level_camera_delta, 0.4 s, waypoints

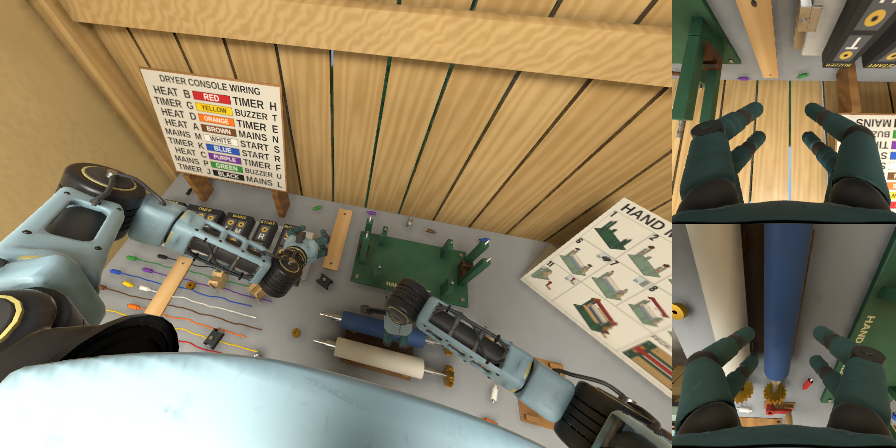R 156 724 147, 6 100 0, 13 -1 99, 60, tips 18 -38 131, 19 38 131, -19 38 131, -19 -38 131. L -68 616 361, 19 61 77, -97 1 24, 42, tips 18 29 131, 19 -29 131, -19 -29 131, -19 29 131. Base. Camera 1617, 0 84 55, 100 0 0

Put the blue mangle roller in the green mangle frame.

R487503500500512507501t500500500m500500500r500500500 L499501500500500500499t500500500i500499500m500499500r500500500 B500500500
